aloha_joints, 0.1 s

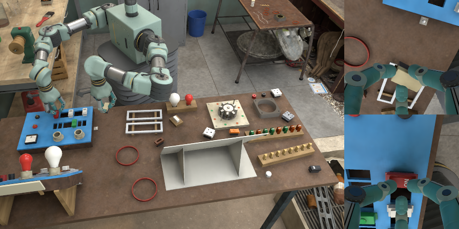R joints 91 0 -95 65 -119 103 0, 558 50 889, 0 0 -100, -84 -54 0, 18, tips 0 -16 146, 15 9 146, -15 9 146. L joints 108 62 -93 124 -116 117 -51, 388 293 999, 0 0 -100, 26 -97 0, 22, tips 0 19 146, 15 -9 146, -18 -10 146. Torso joints 321. Base. Camera 702 1177 1903, -43 -53 -73, -78 62 1
[1.881, 1.076, -1.631, 2.168, -2.017, 2.042, -0.895, 0.15, 0.000, 0.019, 0.146, 0.015, -0.009, 0.146, -0.018, -0.010, 0.146, 1.585, 0.008, -1.662, 1.135, -2.085, 1.798, -0.006, 0.13, 0.000, -0.016, 0.146, 0.015, 0.009, 0.146, -0.015, 0.009, 0.146, 0.321, 0.000, 0.000, 0.000]

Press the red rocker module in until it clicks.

[1.881, 1.076, -1.631, 2.168, -2.017, 2.042, -0.895, 0.05, -0.001, 0.010, 0.142, 0.011, -0.005, 0.144, -0.009, -0.001, 0.141, 1.565, 0.007, -1.663, 1.136, -2.098, 1.785, 0.041, 0.07, 0.000, -0.012, 0.145, 0.010, 0.006, 0.144, -0.010, 0.006, 0.144, 0.321, 0.000, 0.000, 0.000]
